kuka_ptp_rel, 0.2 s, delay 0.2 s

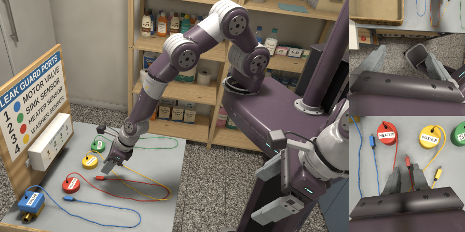R joints 7 41 71 48 -117 12 -42, 515 -284 78, 40 -23 -89, -49 -87 0, 31. L joints 25 -2 7 135 41 40 80, 344 215 411, 27 -34 -90, -70 -72 6, 94. Torso joints 915. Base. Camera 696 426 832, -43 -69 -58, -88 47 10

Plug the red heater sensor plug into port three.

R: PTP_REL {A1 0.68, A2 7.49, A3 -6.25, A4 -1.02, A5 1.50, A6 -0.82, A7 -2.48}
L: PTP_REL {A1 0.07, A2 -0.03, A3 0.01, A4 0.03, A5 0.02, A6 0.02, A7 -0.08}
